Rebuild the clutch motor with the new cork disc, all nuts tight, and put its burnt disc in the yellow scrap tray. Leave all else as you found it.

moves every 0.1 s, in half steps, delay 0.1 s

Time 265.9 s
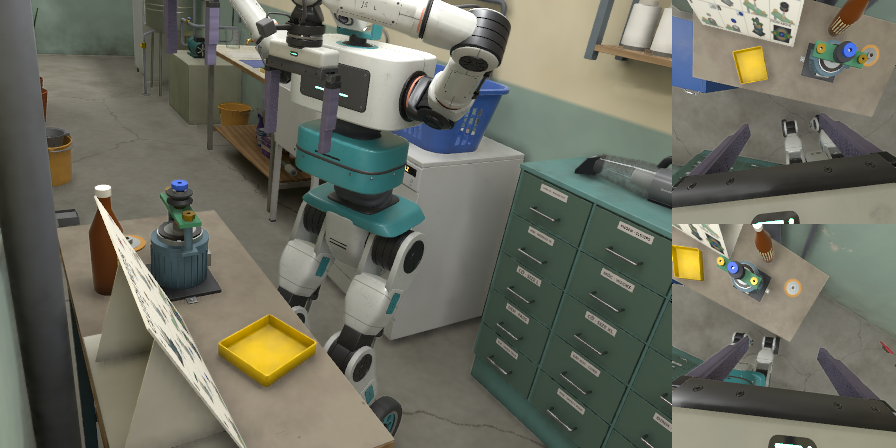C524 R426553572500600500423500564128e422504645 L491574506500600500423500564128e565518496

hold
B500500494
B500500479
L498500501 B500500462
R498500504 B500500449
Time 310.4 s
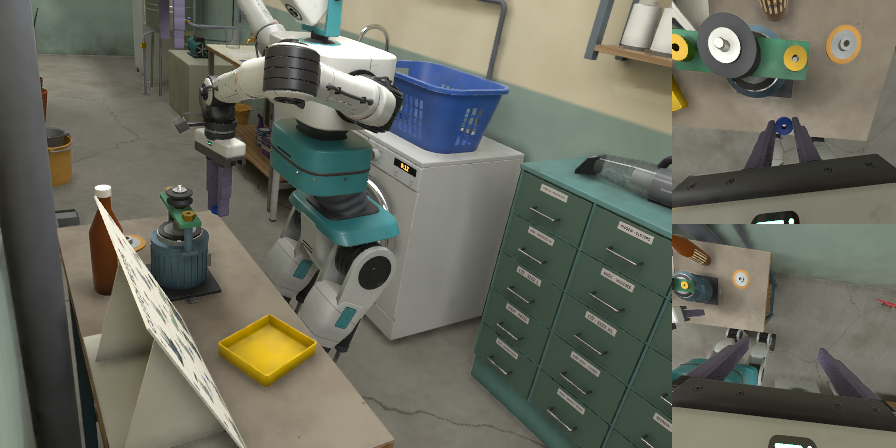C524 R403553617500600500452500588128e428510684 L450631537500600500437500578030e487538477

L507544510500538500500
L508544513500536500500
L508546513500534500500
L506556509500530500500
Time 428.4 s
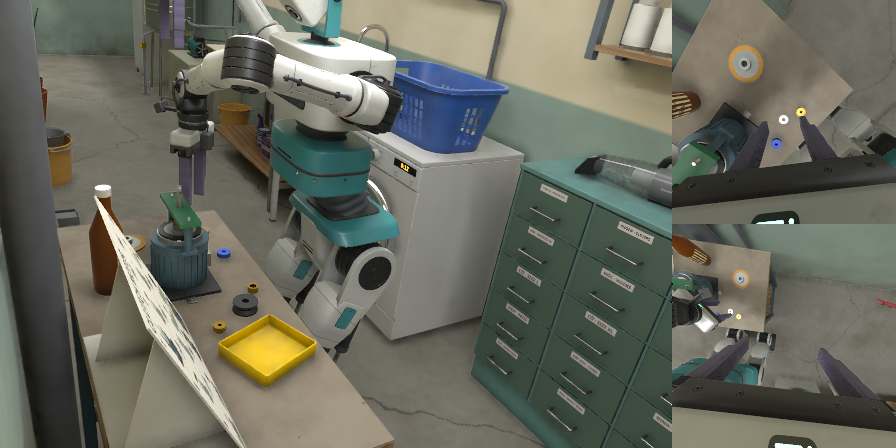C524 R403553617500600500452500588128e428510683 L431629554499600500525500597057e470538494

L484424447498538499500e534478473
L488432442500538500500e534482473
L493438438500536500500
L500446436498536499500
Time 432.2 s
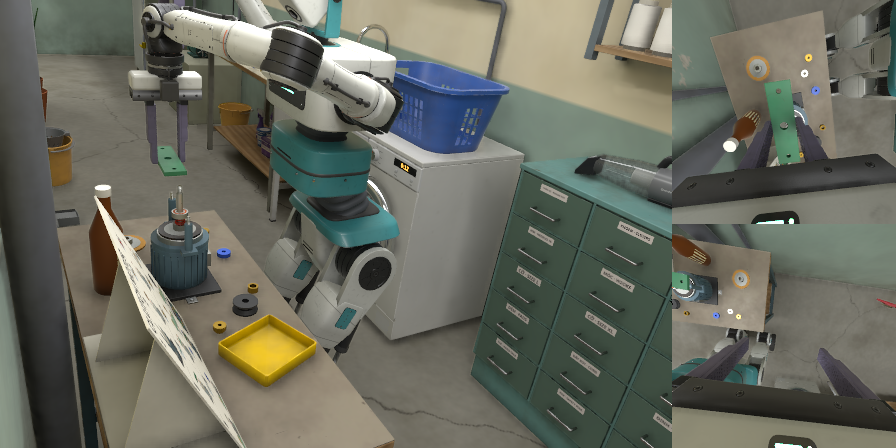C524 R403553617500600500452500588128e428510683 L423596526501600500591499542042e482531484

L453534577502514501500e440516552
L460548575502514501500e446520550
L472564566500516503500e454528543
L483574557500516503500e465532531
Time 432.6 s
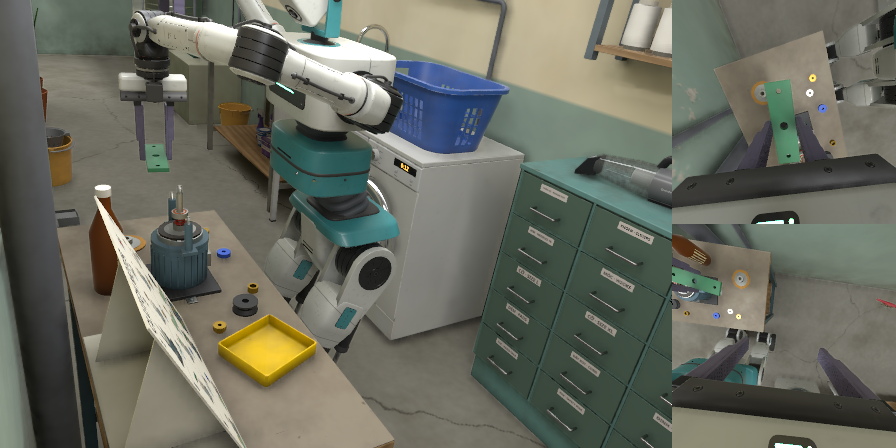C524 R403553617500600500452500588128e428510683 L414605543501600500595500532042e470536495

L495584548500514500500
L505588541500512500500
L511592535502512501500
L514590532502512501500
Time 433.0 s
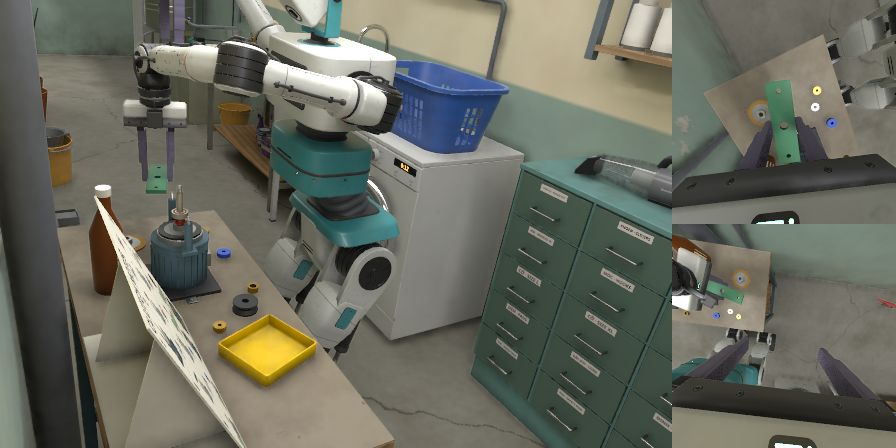C524 R403553617500600500452500588128e428510683 L413624553500600500598500522042e464546500

L513590529500510500500e483542517
L512588528500510500500e484542518
L507580520500508500500e486538519
L503570512
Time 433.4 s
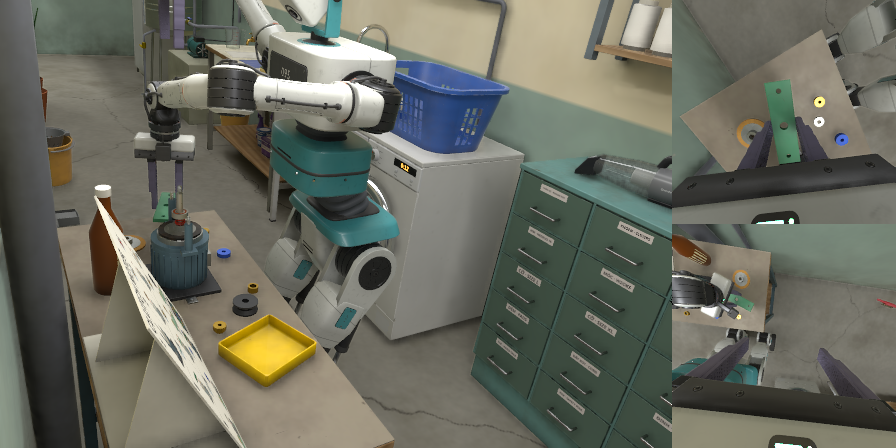C524 R403553617500600500452500588128e428510683 L415642559500600500599500514042e461553503

L502560504502502501500
L502550501
L500534500
L500522500
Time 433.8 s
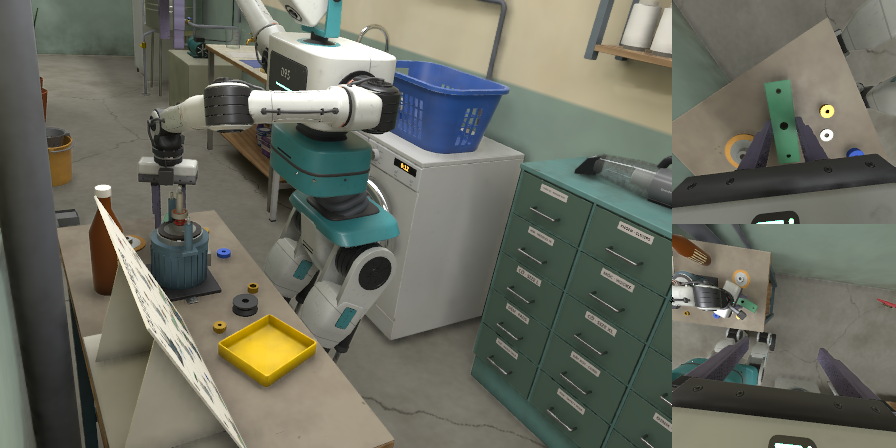C524 R403553616500600500452500588128e428510683 L416657560500600501599500512042e459562505

L500510500
L500502500
hold
hold
L500502500500500500515
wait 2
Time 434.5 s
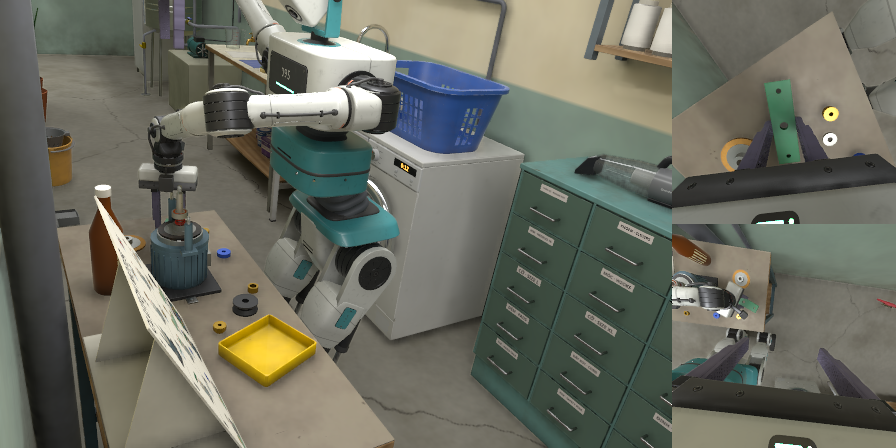C524 R403553617500600500452500588128e428510683 L416659560500600500599500512042e459563505

hold
hold
hold
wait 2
L500484500
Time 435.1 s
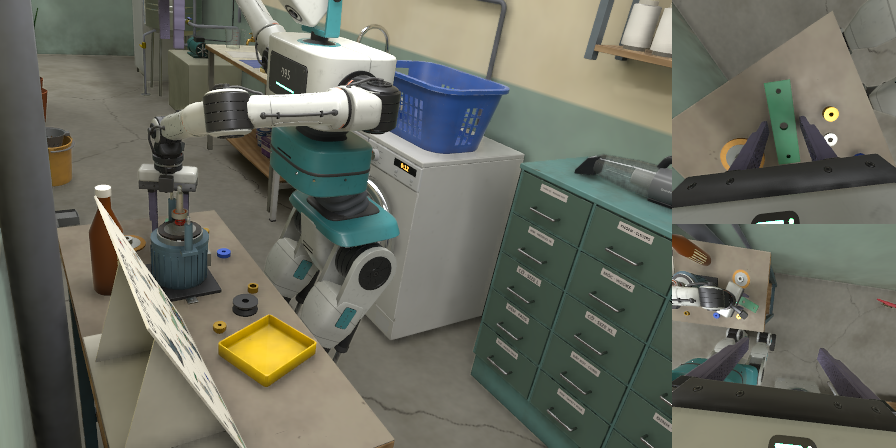C524 R403553617500600500452500588128e428510683 L416659560500600500599500512057e459563505

L500468497
L501450491500496500500
L506436485500494500491e510454483
L514426468500488500500
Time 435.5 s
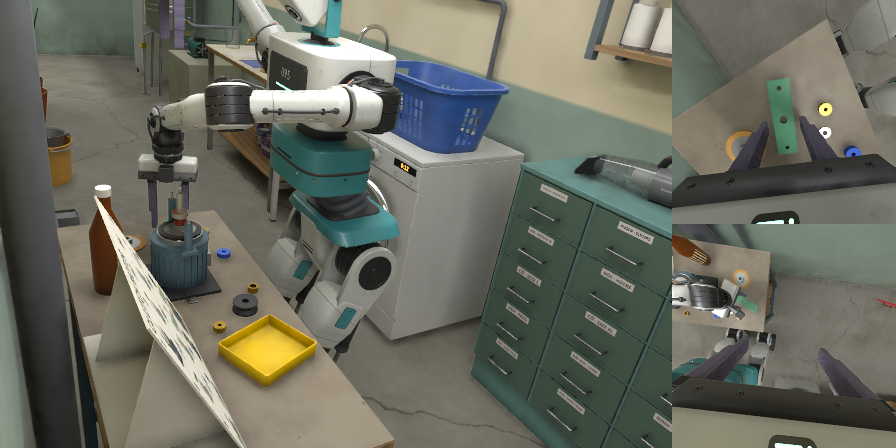C524 R403554617500600500452500588128e428510683 L416649558500600500599500514057e461557502

L520420453498482499500
L521416444498478499500
L521418444500478500500
L523420445501478498500e545452456
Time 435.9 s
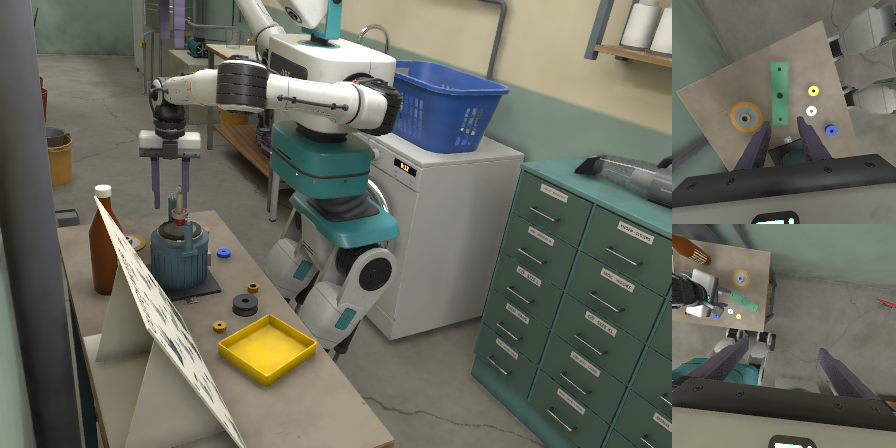C524 R403553617500600500452500588128e428511683 L420633549499600500596501528048e467548494

L524420443500478497500
L522420442498478499500
L523424438498478499500
L524426433500476497500
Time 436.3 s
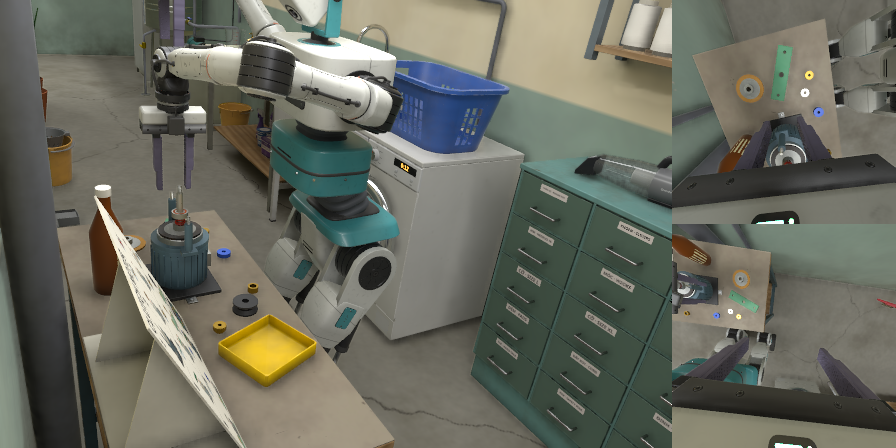C524 R403553617500600500452500588128e428510684 L425615536499600500590501543048e478539485

L529434430501476498500e561468468
L531446424500476500500
L532462419498478499500
L525498432498482499500
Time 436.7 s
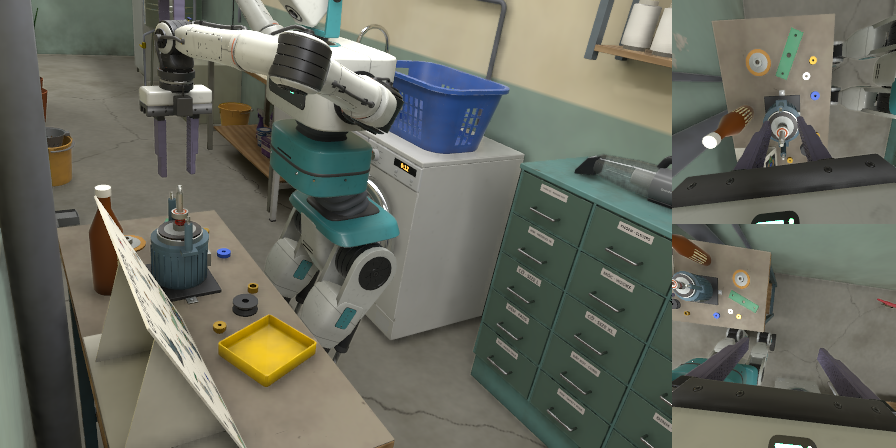C524 R403553617500600500452500588128e428510683 L432601519499600500581500559048e492532476

L517534453498488499500
L510554475
L503558492
L500556500500500500500e492518497
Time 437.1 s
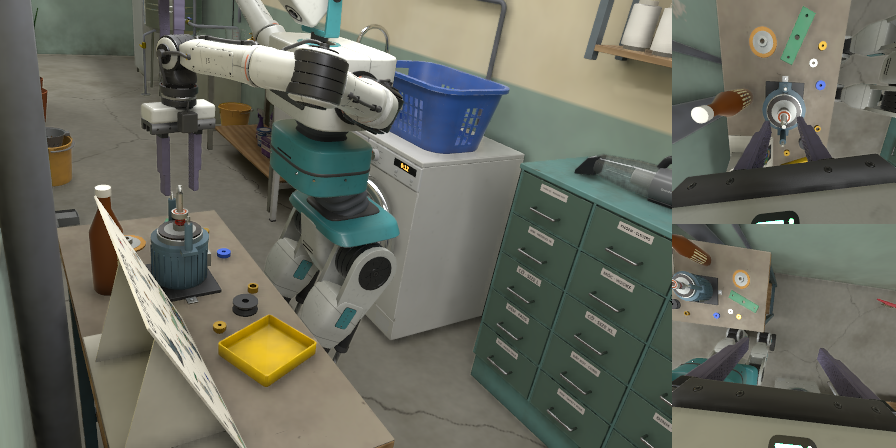C524 R403553617500600500452500588128e428510683 L435610511500600500576500565048e499538471

L499552502e494514498
L500540500
L500528500
L500514500
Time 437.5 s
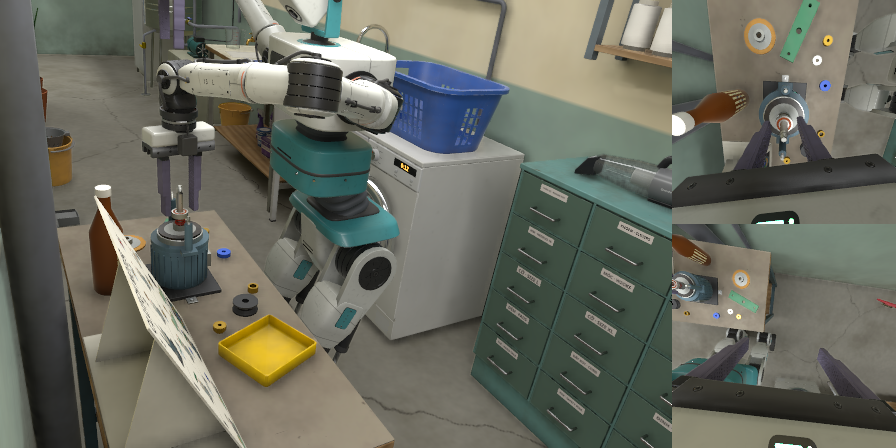C524 R403553617500600500452500588128e428510683 L435619511500600500576500565048e498540470

hold
L500500500
L500500500500500500460
L500500500500500500460
L500500500500500500460
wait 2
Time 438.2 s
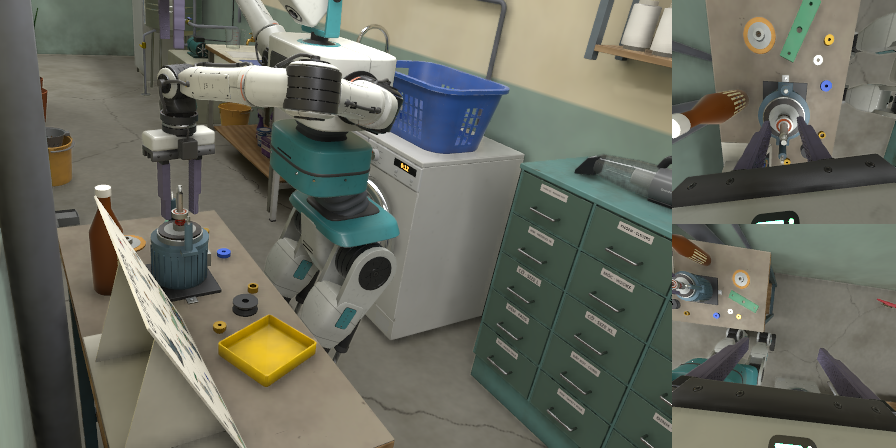C524 R403553617500600500452500588128e428510683 L435620511500600500576500565048e498541470

L500500500500500500468
hold
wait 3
L500482500
L500462500
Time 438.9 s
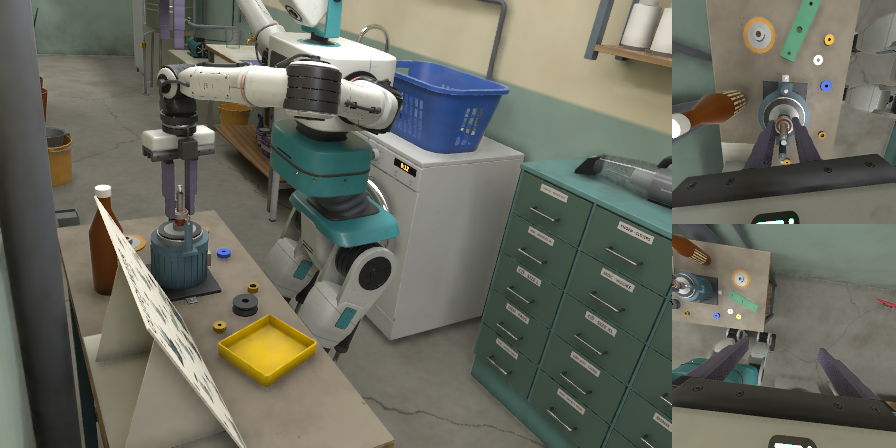C524 R403553617500600500452500588128e428510683 L435620511500600500576500565031e498541470

L500444500
L500438500
L500436500
L503440500e507470508
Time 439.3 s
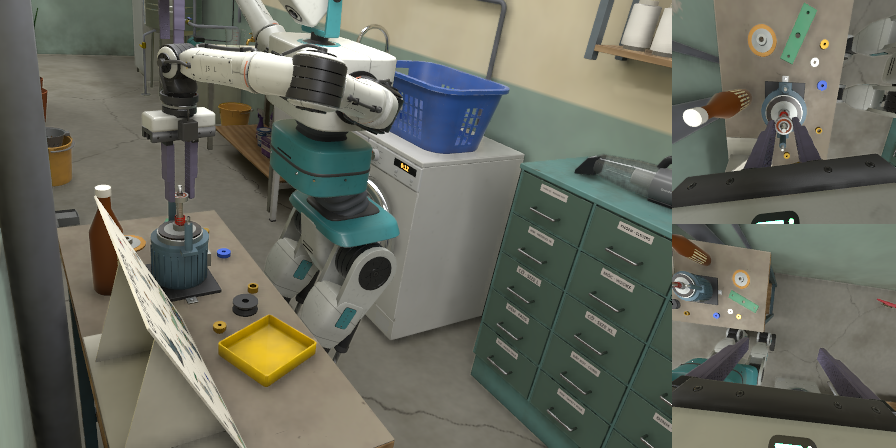C524 R403553617500600500452500588128e428510683 L435608511500600500576500565031e499536471

L519452491500494500500
L540472482500486500500
L557512480501480498500
L567548482501474498500
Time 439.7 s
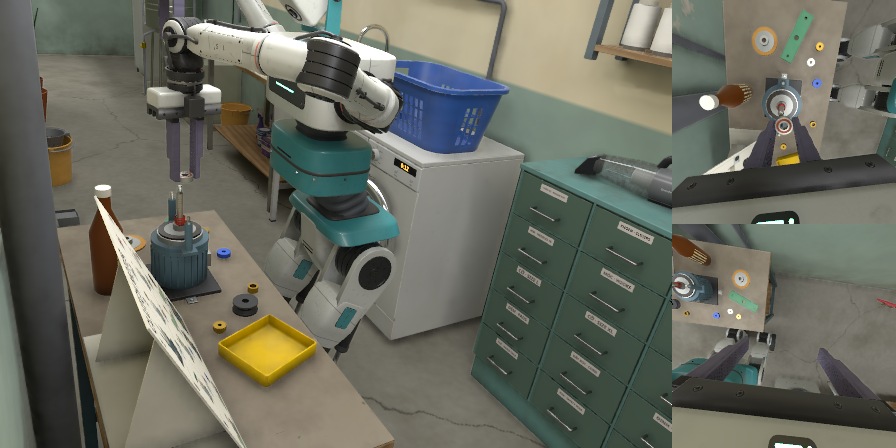C524 R403553617500600500452500588128e428510684 L441599508499600500571501570031e508534468

L564572494500472500500
L556580508500472500500e533526485
L546584519500472497500
L538586525501472498500
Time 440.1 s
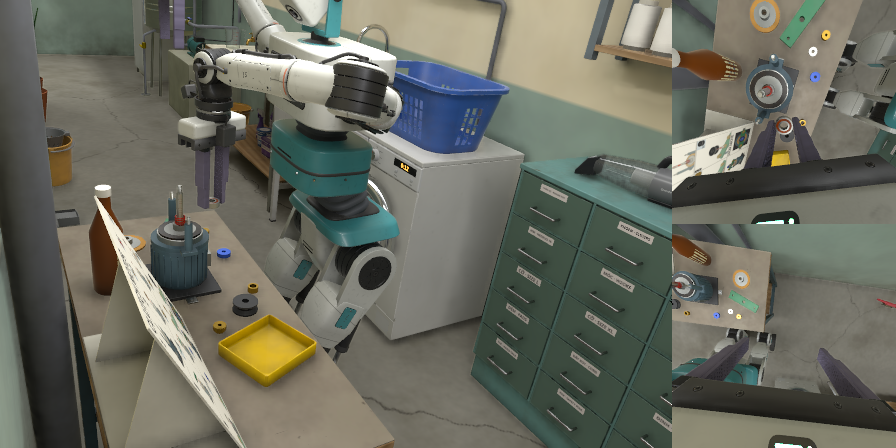C524 R404553617500600500452500588128e428510684 L455615508500600500554500584031e515540464

L533586529500474500500
L529586531500476500500
L527586534500476500500e477530498
L524584532500478500500e473532500
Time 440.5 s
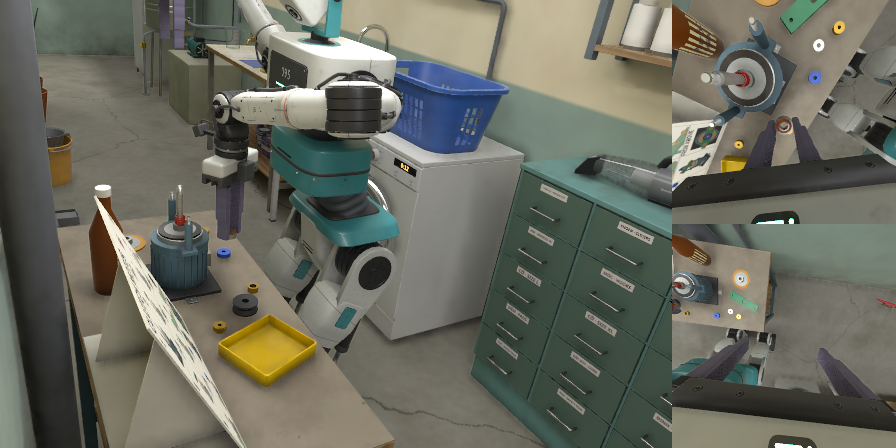C524 R403553617500600500452500588128e428510683 L462635514500600500537500593031e512548464

L516578522500484500500e476536500
L511570513502490501500e482534501
L505560506
L502548501
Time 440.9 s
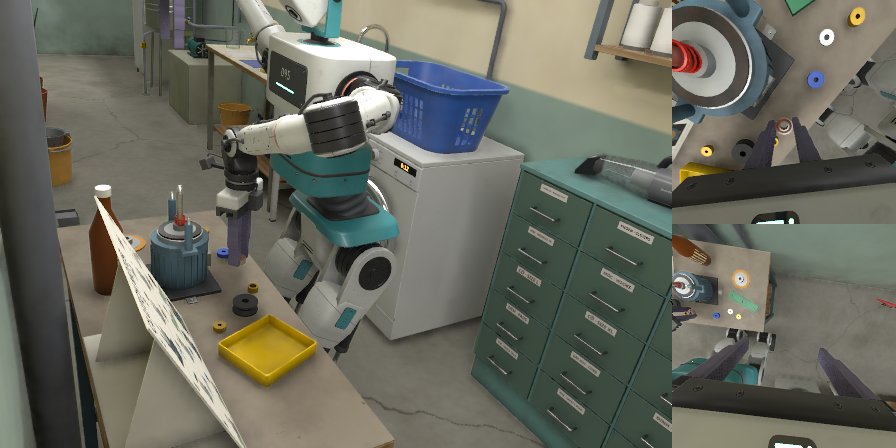C524 R403553617500600500452500588128e428510683 L465650519500600500527500596031e507554464

L500536500
L500524500
L500510500
hold
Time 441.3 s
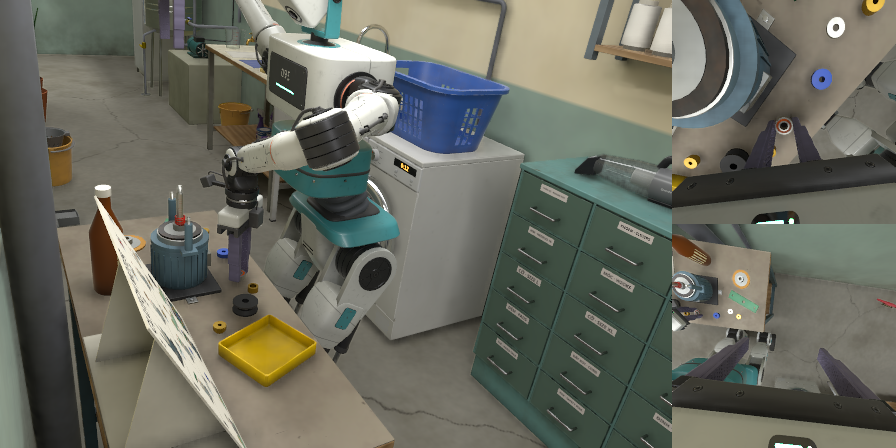C524 R403553617500600500452500588128e428510683 L465659519500600500527500596031e505558464

hold
L500502500500500500517
hold
hold
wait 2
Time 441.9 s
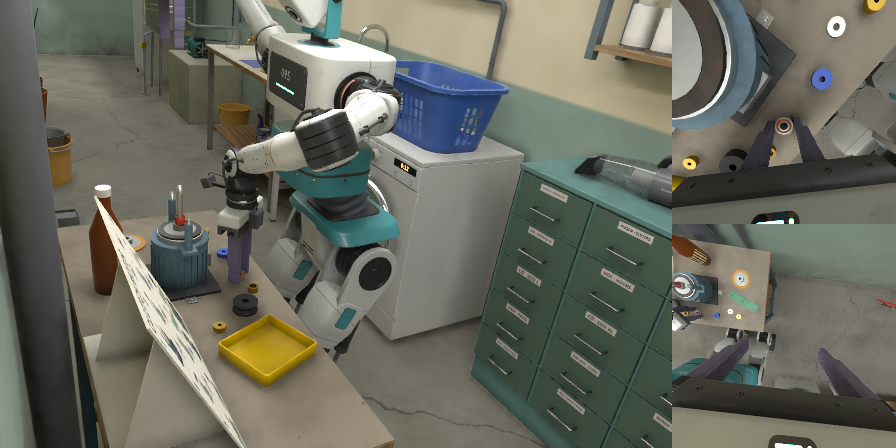C524 R403553617500600500452500588128e428510683 L465659519500600500527500596047e505559464

hold
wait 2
L498484499
L498466499
L498450499500502500500
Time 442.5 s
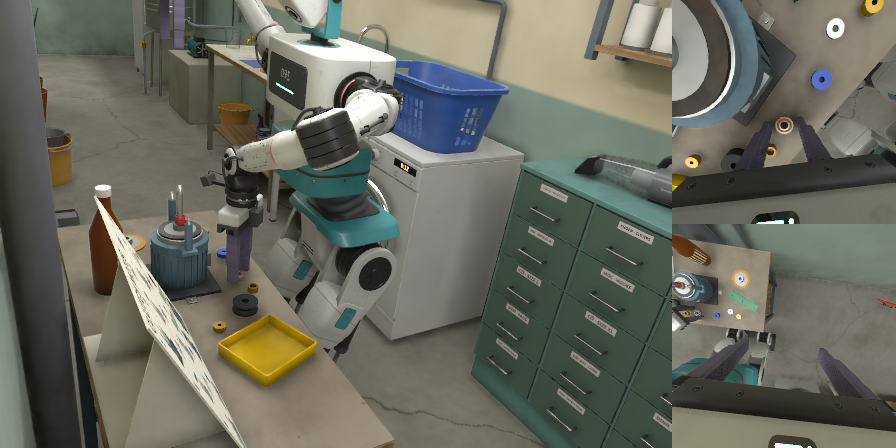C524 R403553617500600500452500588128e428510683 L465657519500600500527500596048e506558464

L494436498500504500488
L487420498500508500500e510452503
L481408496498514499500
L478404494500516497500
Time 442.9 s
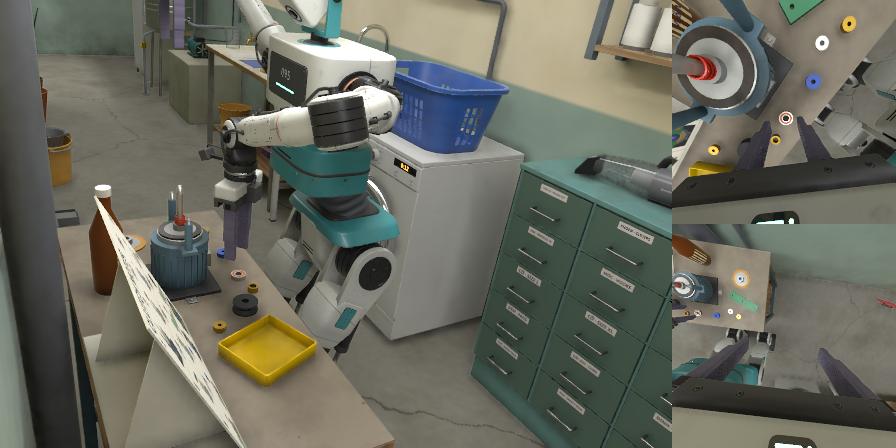C524 R403553616500600500452500588128e428510683 L463641518499600500531500595048e509550464

L476406492501516498500
L473406493500516500500
L470406490500516500500e502458511
L465408490500516500500
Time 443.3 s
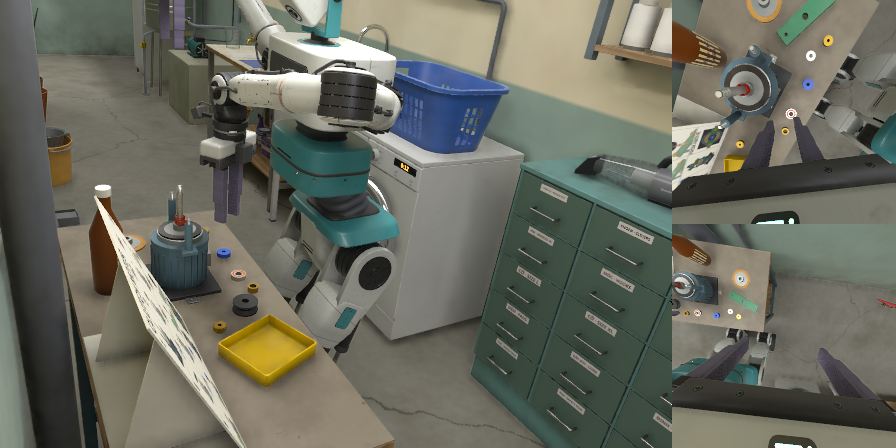C524 R403553616500600500452500588128e428510683 L457620517500600500543500590036e511541465

L458412489500516500500
L448418487498518499500
L440428484498518499500
L433454481500516500500e462482522
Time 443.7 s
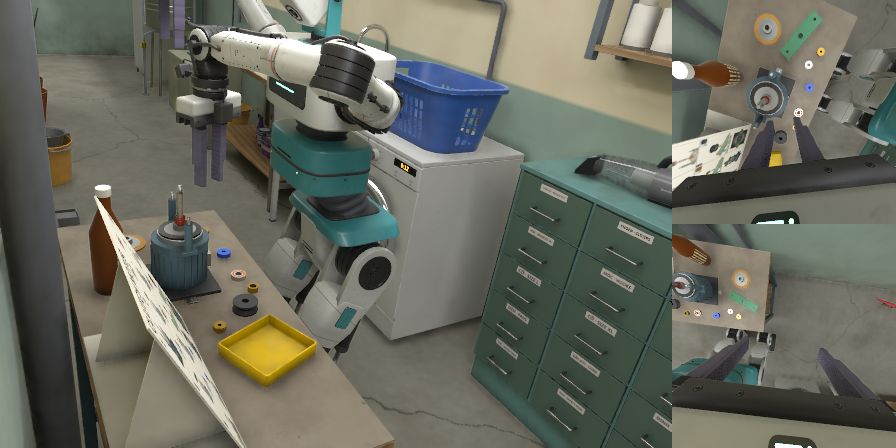C524 R403553617500600500452500588128e428510683 L445599514500600500556500583036e506532470

L433488481500512500500e459494519
L452530487500508500500e467512508
L479566495e482526497
L495580496
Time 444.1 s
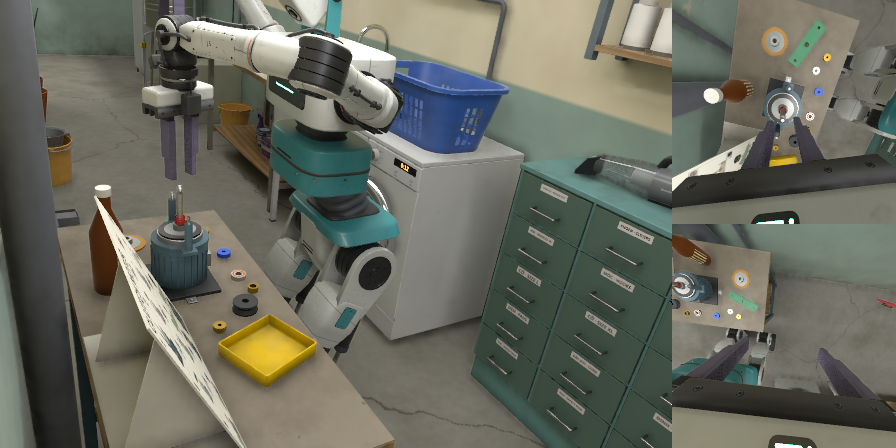C524 R403553617500600500452500588128e428510683 L435603511501600500562499579036e499534472

L500576500
L500570500
L500564500
L500550500
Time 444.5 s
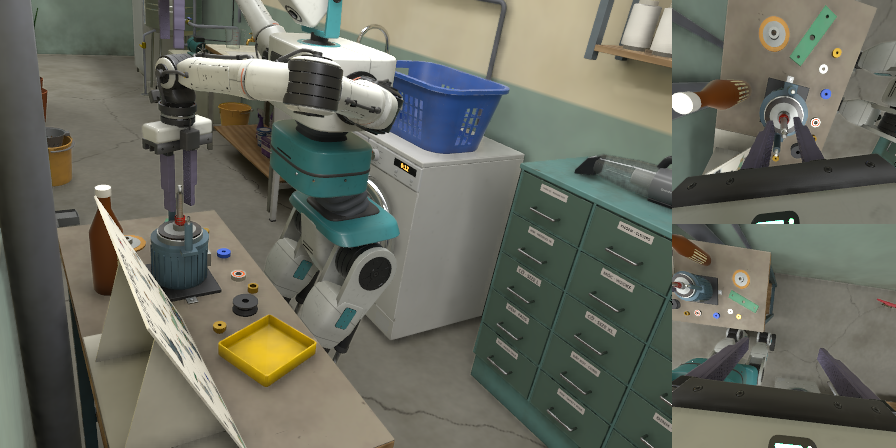C524 R403553617500600500452500588128e428510683 L435618511501600500561499579036e498540471

L500536500e496508499
L500518500e497502500
L500504500
hold
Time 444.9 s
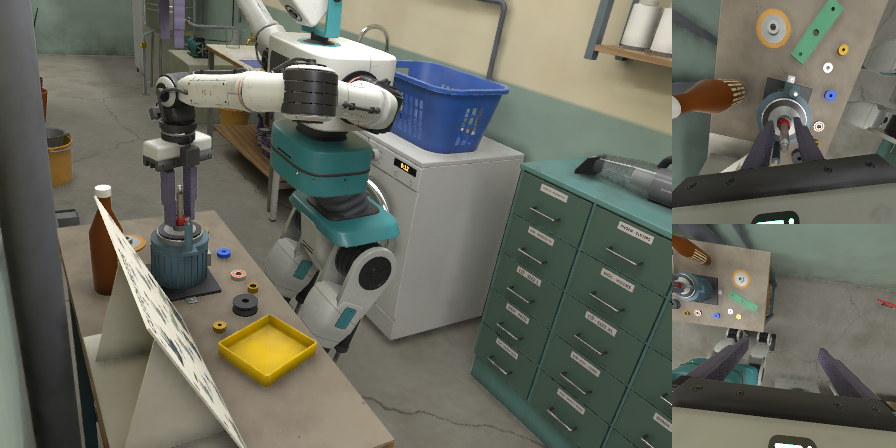C524 R403553617500600500452500588128e428510683 L435624511500600500561500579036e497543470

L500500500500500500464
hold
hold
hold
hold
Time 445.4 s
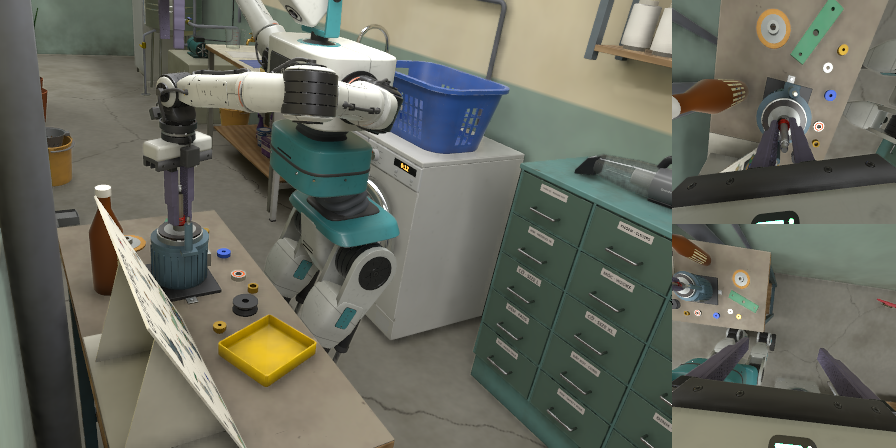C524 R403553617500600500452500588128e428510683 L435624511500600500561500579020e497543470

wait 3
L500476500
L500450500
L500434500
L500428500
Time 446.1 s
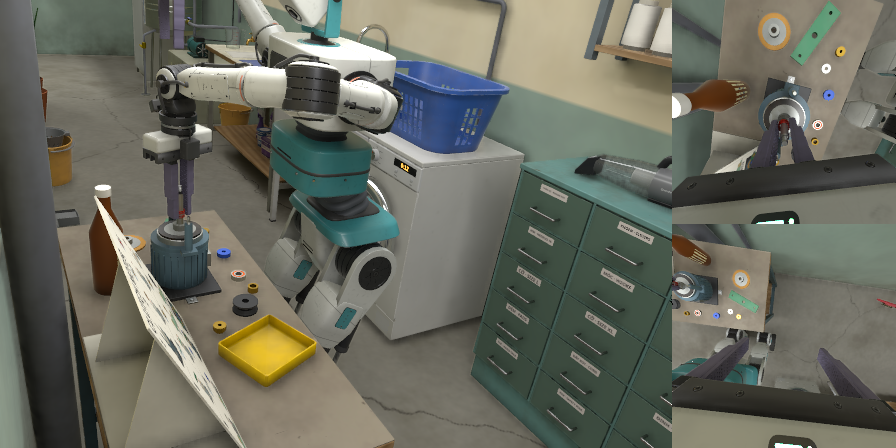C524 R403553617500600500452500588128e428510683 L435617511500600500561500579020e498539470

L500424500e509464509
L500424500500500500500e510462510
L504420495500502500500
L509422487500504500500
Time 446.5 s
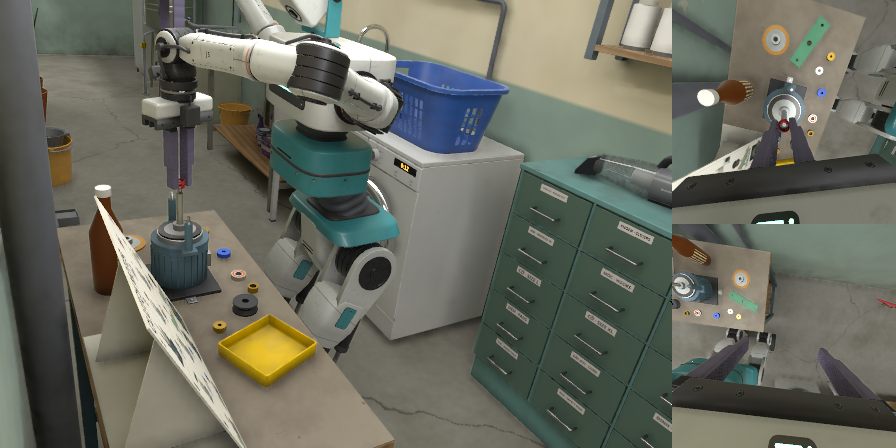C524 R403553617500600500452500588128e428510683 L435602511500600500561500579020e500534472

L524464463500508500500
L538514441500514500500
L542552436501516498500e555534468
L537572443498516499500e549536474
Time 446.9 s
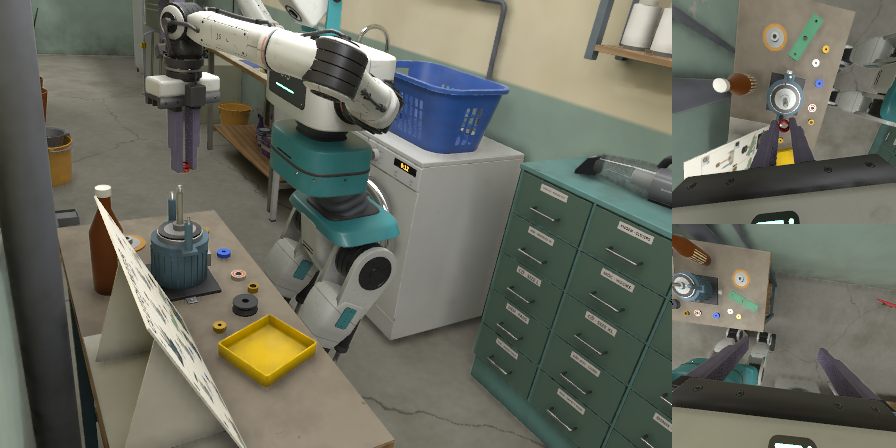C524 R403553617500600500452500588128e428510683 L441596501499600501568500574020e510535467

L533582452498516499500e541540478
L529586457500516500500
L525588462500516500500
L523590465499516502500
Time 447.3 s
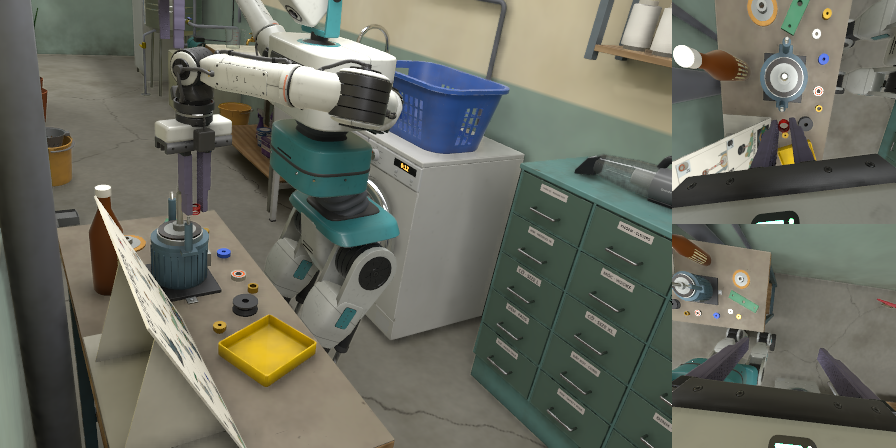C524 R403553617500600500452500588128e428510683 L448614491500600501576499565020e519545463

L522590466499516502500
L521590468500516500500e523532492
L521590468500514500500e512528497
L520588470499514502500e515528496
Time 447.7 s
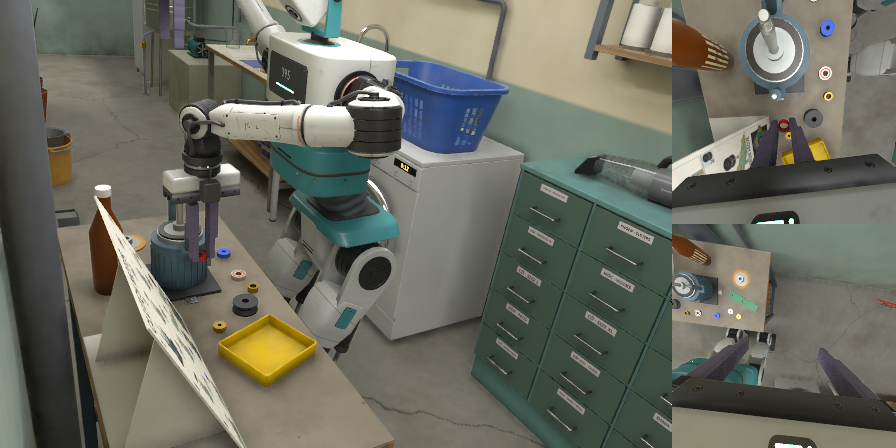C524 R403553617500600500452500588128e428510683 L453634483500600501584499555020e524553461

L513580479499510502500
L507570488
L504562495500502500500
L501550498
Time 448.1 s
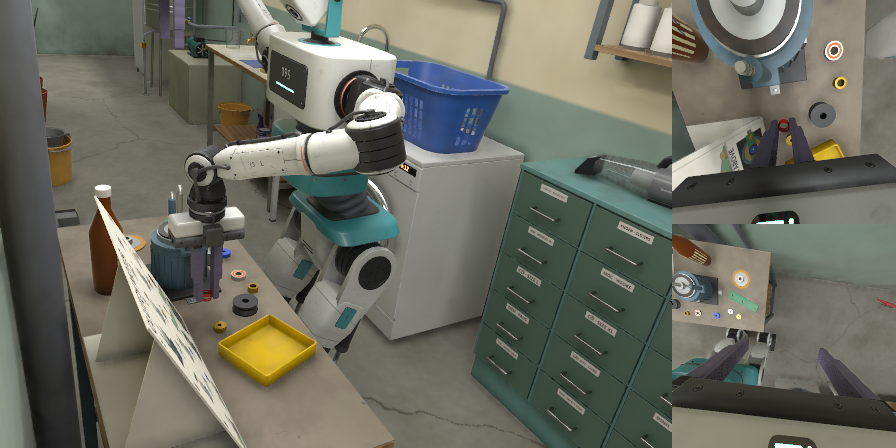C524 R403553617500600500452500588128e428510684 L456652479500600500587500550020e523559461

L500536500
L500524500
L500512500
hold
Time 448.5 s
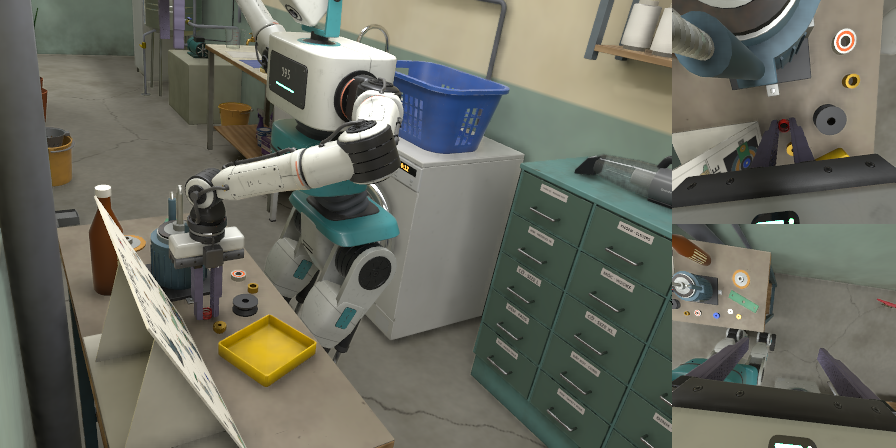C524 R403553617500600500452500588128e428510684 L456659479500600500587500549020e522561461

hold
hold
L500500500
hold
hold
hold
L500500500500500500516
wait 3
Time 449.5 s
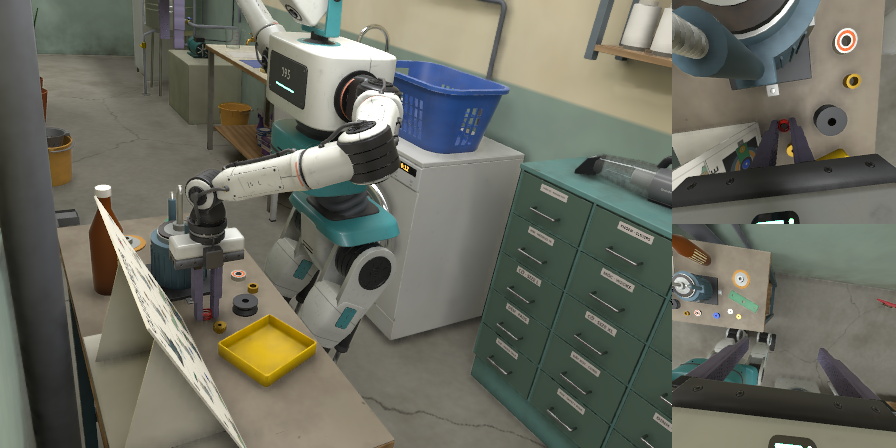C524 R403553617500600500452500588128e428510684 L456659479500600500587500549024e522561461

hold
hold
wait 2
L500482500
L499460502500500500507
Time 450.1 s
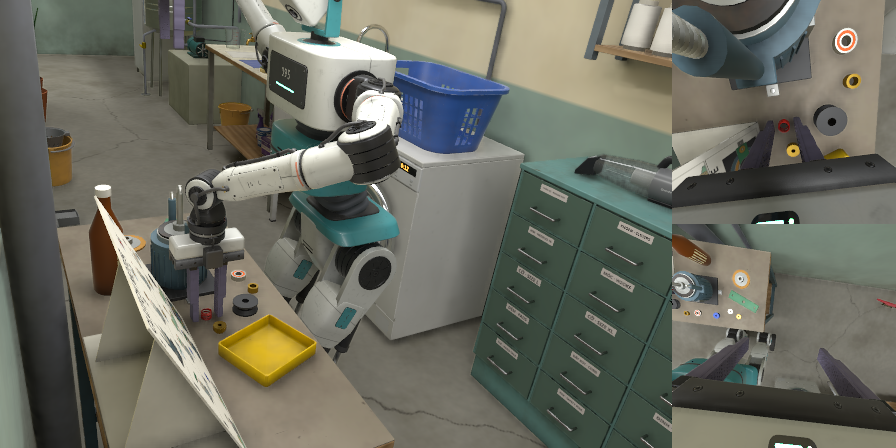C524 R403553617500600500452500588128e428510684 L456657479500600500587500549036e523560461

L498438503
L495424506
L488412516
L484404523e493464502
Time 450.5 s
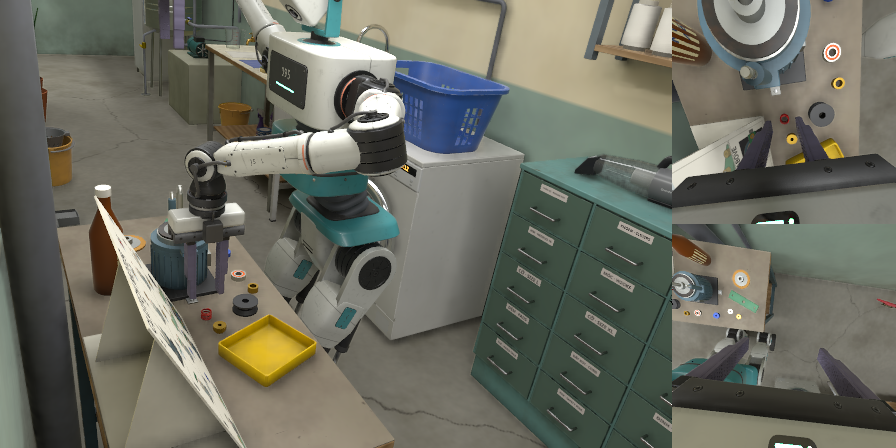C524 R403553617500600500452500588128e428510684 L455644480500600500587500549043e525557461

L484402525e486458505
L483402527
L479404532
L476406537
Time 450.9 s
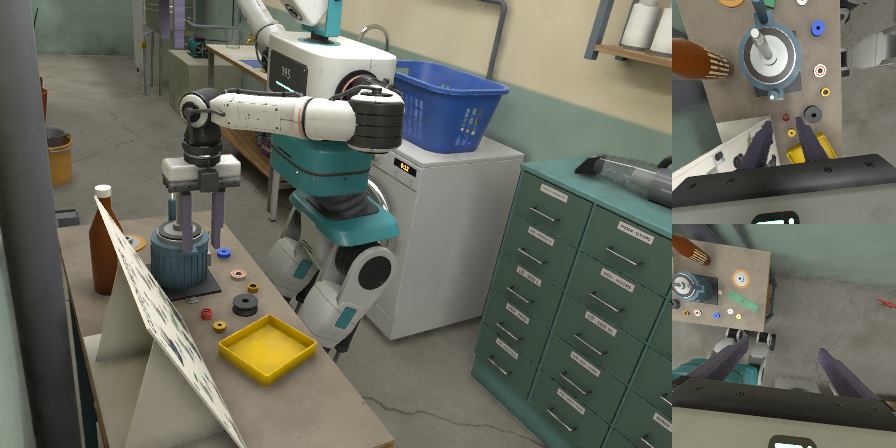C524 R403553617500600500452500588128e428510684 L450619487500600500587500549043e521547462

L470414545
L463424555e447454521
L455442569
L450462575
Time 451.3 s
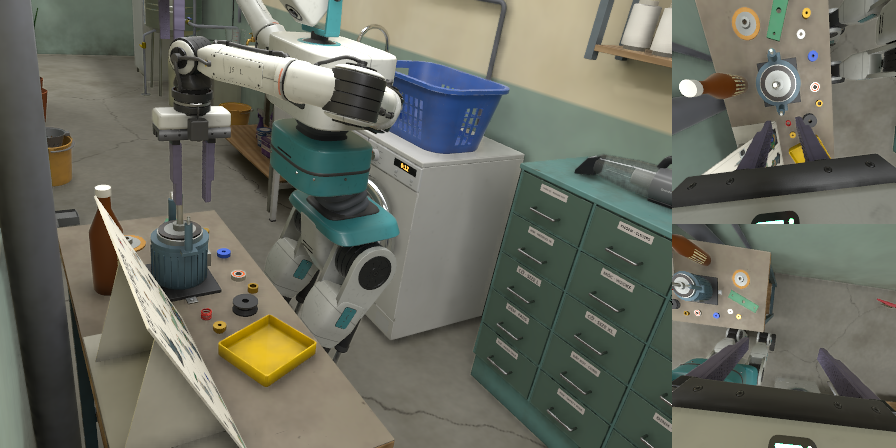C524 R403553617500600500452500588128e428510683 L442602500500600500587500549043e510538466

L457500565
L466538550
L483564527e470516508
L494576508
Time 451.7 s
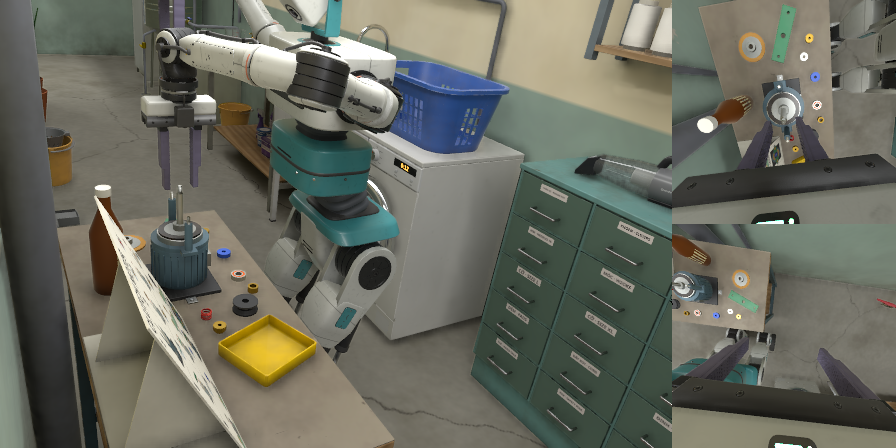C524 R403553617500600500452500588128e428510684 L435606510500600500587500549043e500537470

L500580500
L501578498
L501562498
L500542500
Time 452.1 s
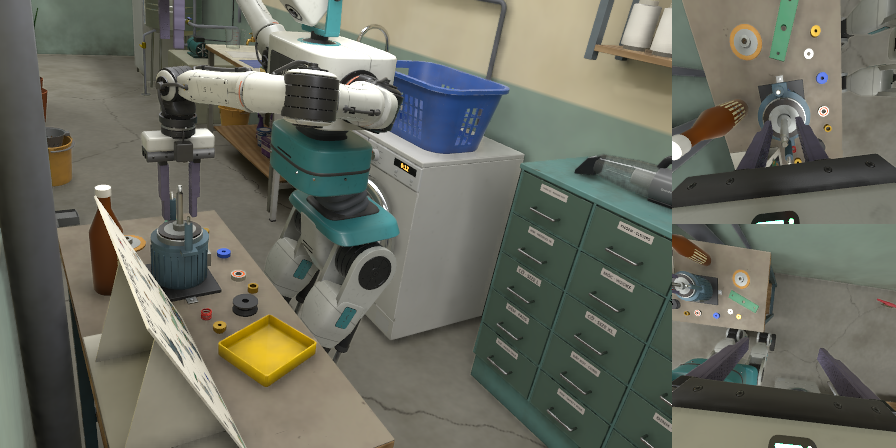C524 R403553617500600500452500588128e428510684 L435623511501600500587499549043e497544469

L500522500
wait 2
L500498500500500500460
L500500500500500500460
L500500500500500500460
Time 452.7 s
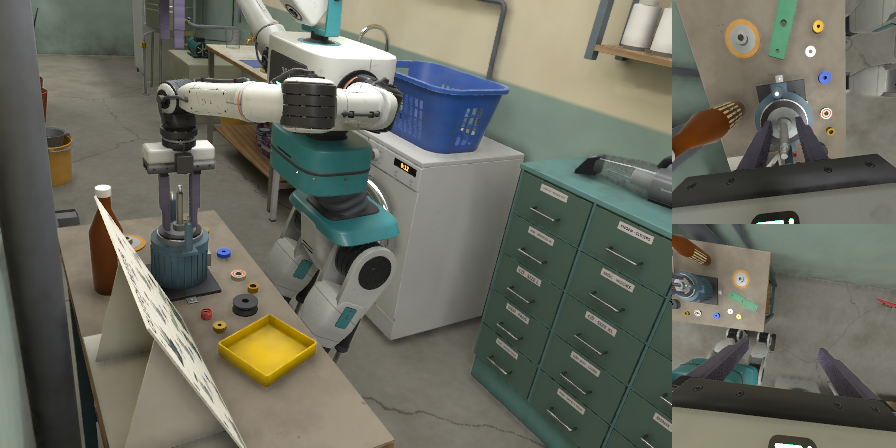C524 R403553617500600500452500588128e428510684 L435627511500600500587500549043e497547469

hold
L500500500500500500463
hold
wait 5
L500480500e499484504
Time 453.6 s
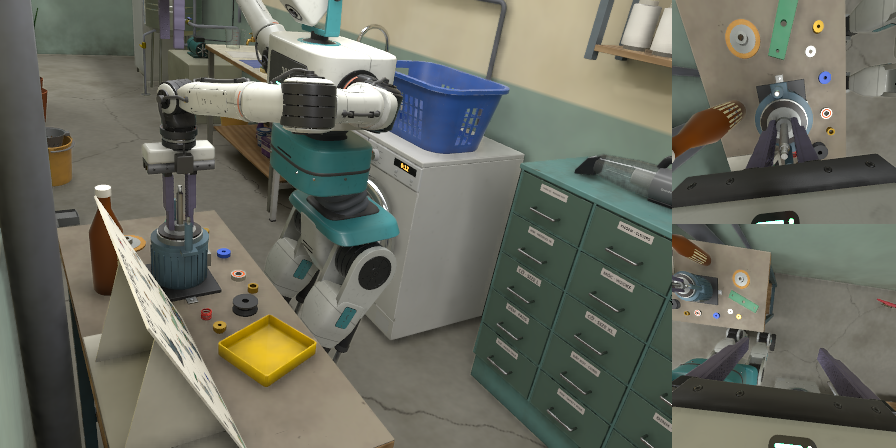C524 R403553617500600500452500588128e428510684 L435627511500600500587500549027e497547469

L500458500
L500442500
L500436500
L500432500
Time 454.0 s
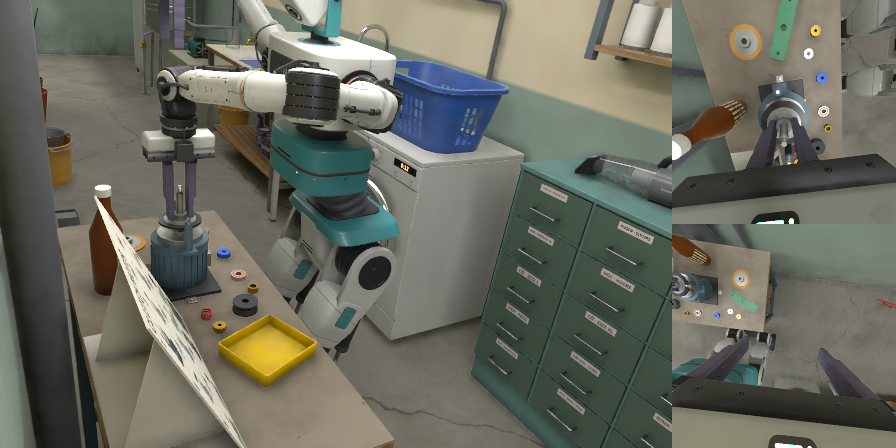C524 R403553617500600500452500588128e428510684 L435618511500600500587500549027e498541470

L500432500
L500434500e503468510
L501434498e506466509
L510428490
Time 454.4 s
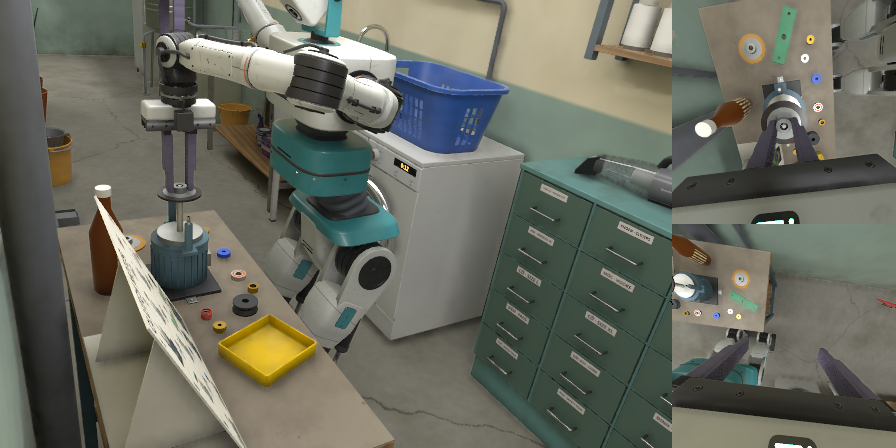C524 R403553617500600500452500588128e428510684 L435605511500600500587500549027e499537471

L522432476
L542478456
L559532439
L565560434e582538466
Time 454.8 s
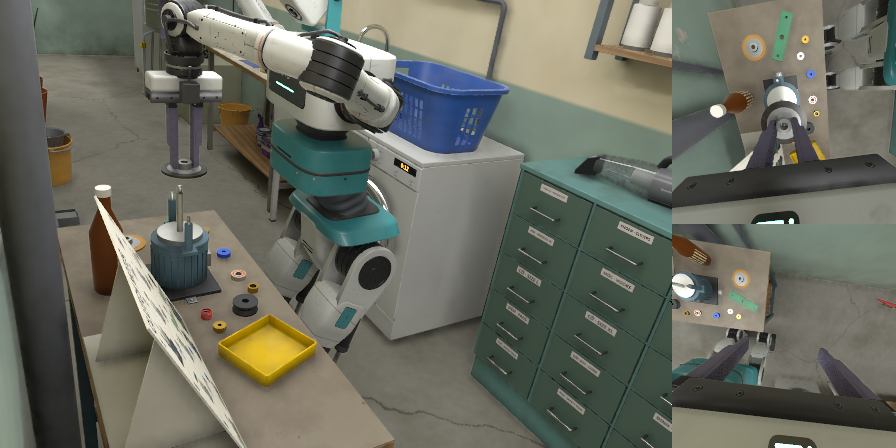C524 R403553617500600500452500588128e428510684 L442594504500600500587500549027e511536467

L564564435
L563564437
L563564437
L562564436
